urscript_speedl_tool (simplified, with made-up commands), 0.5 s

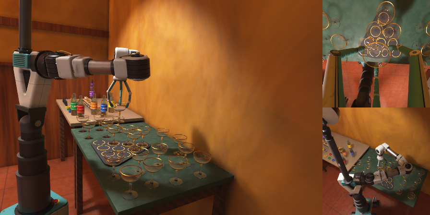R -232 259 1248, -1 100 0, 8 0 -100, 80, tips 0 -45 199, 42 23 200, -39 23 199. Base. Camera 534, 1 20 98, 100 -7 0

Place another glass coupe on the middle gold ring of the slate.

speedl(in_tool([0.011, 0.042, 0.150, 0.00, 0.02, 0.09]), a=5)
rq_move(160)
set_thumb([0.000, 0.000, 0.000])
set_index([-0.002, 0.001, -0.002])
set_middle([0.000, 0.000, 0.000])
set_base([0.000, 0.000, 0.000])
